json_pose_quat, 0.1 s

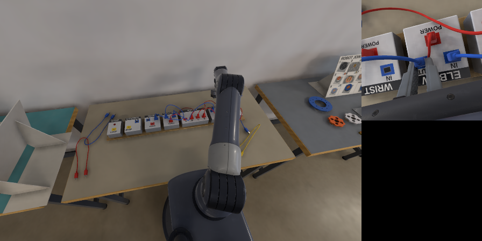R 574 -231 84, -46 -3 -89, -6 100 -1, 15. Base. Head -10 54. Camera 14 140 770, 58 -10 -81, -18 -98 0
{"arm": {"position": [0.574, -0.231, 0.084], "rotation": [0.236, 0.029, -0.971, 0.011], "gripper": 0.015}, "base": [0.000, 0.000, 0.000], "head": [-0.176, 0.943]}

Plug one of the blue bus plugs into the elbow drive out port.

{"arm": {"position": [0.573, -0.231, 0.081], "rotation": [0.237, 0.029, -0.971, 0.010], "gripper": 0.000}, "head": [-0.174, 0.943]}
